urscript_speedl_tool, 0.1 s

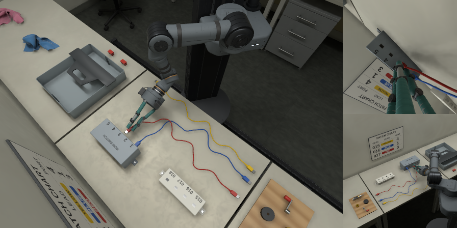R -211 844 392, -63 34 -70, 23 94 25, 18. Base. Camera 899, -2 88 48, 100 2 0

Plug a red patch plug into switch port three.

speedl(in_tool([-0.005, -0.008, 0.023, 0.00, 0.00, 0.00]), a=5)
rq_move(237)
set_base([0.000, 0.000, 0.00])
